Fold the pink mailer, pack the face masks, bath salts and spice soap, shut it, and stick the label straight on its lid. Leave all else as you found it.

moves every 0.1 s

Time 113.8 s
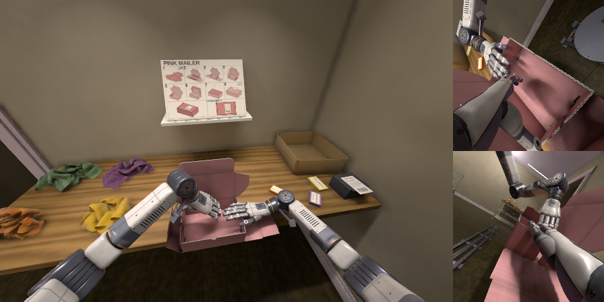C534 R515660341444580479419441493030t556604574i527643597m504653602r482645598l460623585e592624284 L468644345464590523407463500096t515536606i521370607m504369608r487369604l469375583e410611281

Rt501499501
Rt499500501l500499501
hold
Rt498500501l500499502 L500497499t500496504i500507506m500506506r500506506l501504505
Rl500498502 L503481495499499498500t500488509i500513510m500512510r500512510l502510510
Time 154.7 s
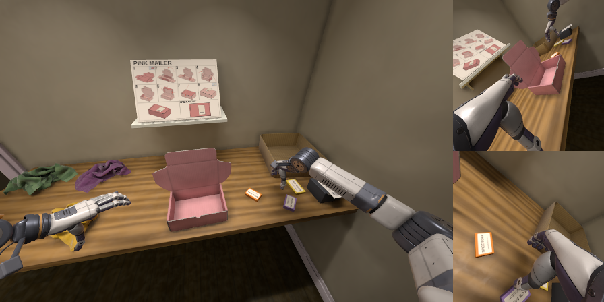C534 R562632385500600500489500599082t515498624i521595625m504596625r488597621l472596606e614590294 L403619318522594527439534428096t515536606i521371607m504370608r488369604l469375584e383620219

R518501511500527500500
R518502511500526500500l500501500
R518502511500526499500e490501510
R518502511500526499500
R519501511500526499500
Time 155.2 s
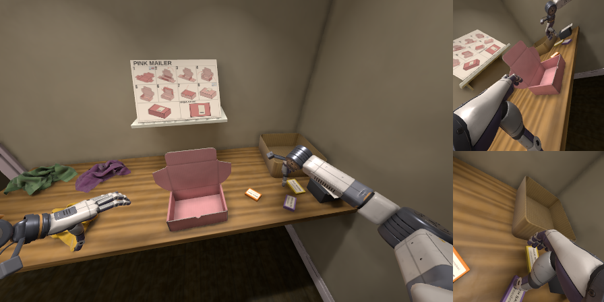C534 R571632391500600500536500593083t515498624i521595625m504596625r488597621l472597606e609592298 L403619318522594527439534428096t515536606i521371607m504370608r488369604l469375584e383620219

R518502511500526500500
R518502511500526500500
R518502511500527499500
R518502511500527499500
R518503512500526499500
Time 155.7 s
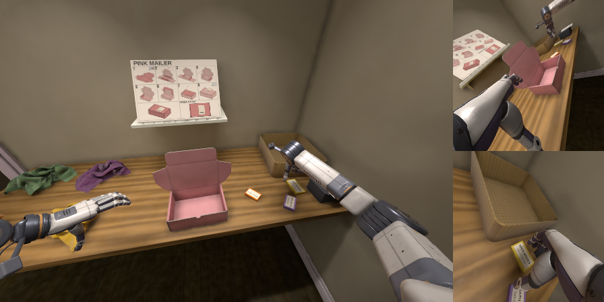C534 R580633396500600500574500567083t515498624i521595625m504596625r488597621l472597606e600594305 L403619318522594527439534428096t515536606i521371607m504370608r488369604l469375584e383620219

R518504512500526500500
R518507512500526500500
R519515513500526499500
R519522514500523499500
R512518509500515499500
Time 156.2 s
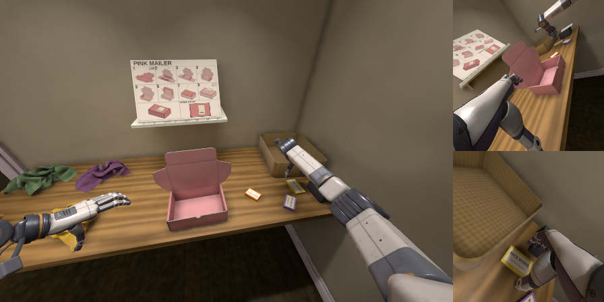C534 R590639403500600500596500527083t515498624i521595625m504596625r488597621l472597606e585592315 L403619318522594527439534428096t515536606i521371607m504370608r488369604l469375584e383620219

hold
R501501500501501500500
hold
hold
R502510501
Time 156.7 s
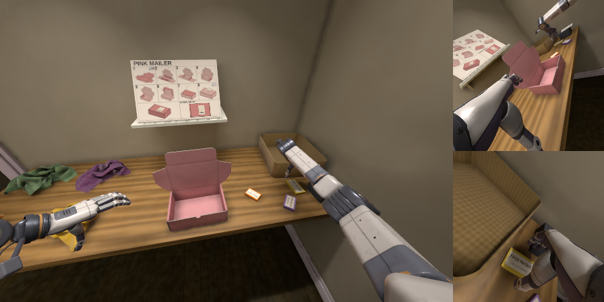C534 R591641404500600500598500522083t515498624i521595625m504596625r488597621l472597606e583592316 L403618318522594527439534428096t515536606i521371607m504370608r488369604l469375584e383620219

R504521501
R504527500
R503527500
R502527500
R501525500 L499500500
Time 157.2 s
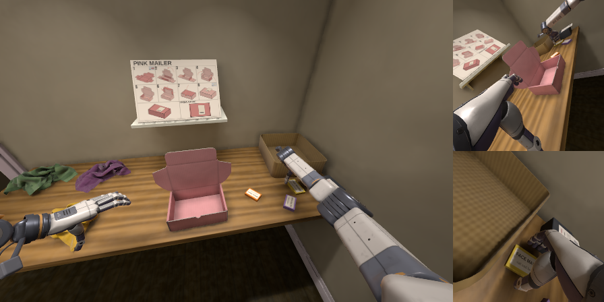C534 R593653404500600500598500522083t515498624i521595625m504596625r488596621l472597606e579595316 L403619318522594527439534428096t515536606i521371607m504370608r488369604l469375584e383620219

R501516500
R501507500r499500500 L500500500
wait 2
R501500500500500500500
hold
L500499499
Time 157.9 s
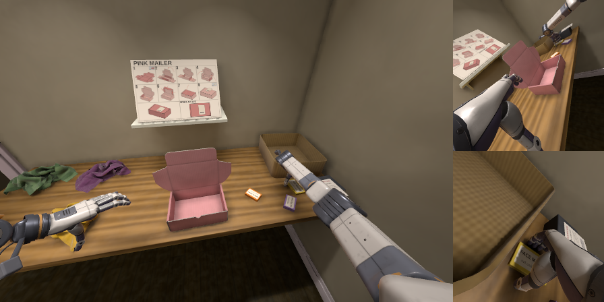C534 R593658404500600500598500522083t515498624i521595625m504596625r488596622l472597606e577595316 L403619318522594527439534428096t515536606i521371607m504370608r488369604l469375584e383620219

hold
hold
hold
Rt500505500i500495500m500495500r500495500l500498501
hold
Rt500505500i500495500m500495500r500495500l500498501
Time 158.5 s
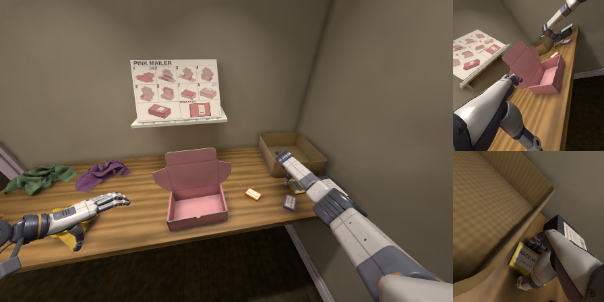C534 R593657404500600500598500522074t515502624i521591625m504591625r488591622l472595607e577595316 L402618318522594527439534428096t515536606i521371607m504370608r488369604l469375584e383620219

Rt500505500i500495500m500495500r500495500l500496502
Rt500505500i500495500m500495500r500495500l500496502
Rt500504500i500495500m500495500r500495500l500496501
R499500500t500504500i500495500m500495500r500495500l500496501
Rt500504500i500495500m500495500r500495500l500496500
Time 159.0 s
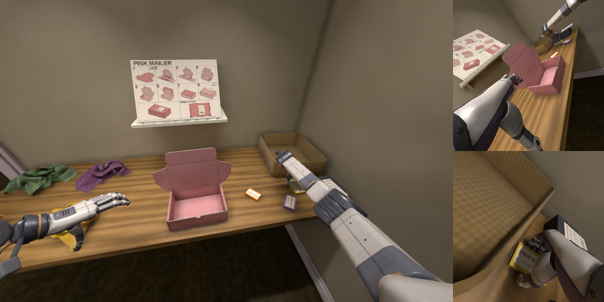C534 R593658404500600500598500522060t515508624i521583625m504584625r488584622l473586610e577596316 L402618318522594527439534428096t515536606i521371607m504370608r488369604l469375584e383620219

Rt500504500i500495500m500495500r500495500l500499499
Rt500504500i500495500m500495500r500495500l499501499
Rt499500500i501500500m499500500r499500500l499501498
Rt500506500i500498500m499500500r499500500l499496498
Rt500512499i500496499m500499499r500499500
